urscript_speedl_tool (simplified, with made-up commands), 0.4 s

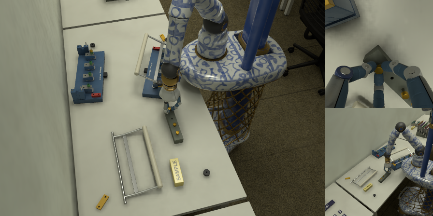R 30 1105 875, 0 100 0, 57 0 -82, 10, tips 0 -13 146, 12 7 146, -11 6 146. Base. Camera 1158, 0 78 62, 100 0 0

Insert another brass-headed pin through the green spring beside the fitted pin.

speedl(in_tool([0.000, 0.001, -0.063, 0.00, 0.00, 0.00]), a=5)
rq_move(255)
set_thumb([0.000, 0.000, 0.000])
set_index([0.001, -0.001, 0.003])
set_middle([0.000, 0.000, 0.000])
set_base([0.000, 0.000, 0.000])
